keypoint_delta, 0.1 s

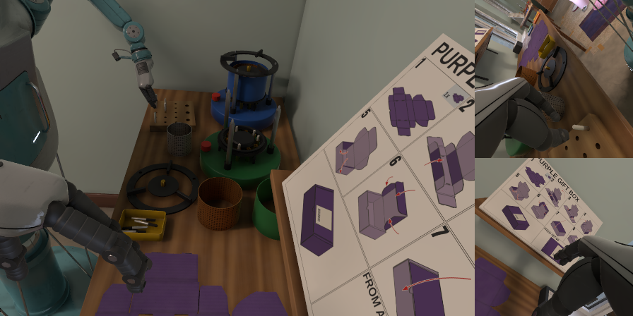R -113 265 161, 29 96 -3, 95 -29 -11, 96, tips 15 -12 123, 21 106 124, 4 106 125. L -227 603 1004, 28 96 7, -24 0 97, 7, tips 15 -31 125, 15 -63 125, 6 -43 74. Base. Camera 710, 6 63 77, 100 -10 0

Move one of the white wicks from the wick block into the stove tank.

R500500500 L502526500497500505500500497t500501500i500500500m500500500 B500500500
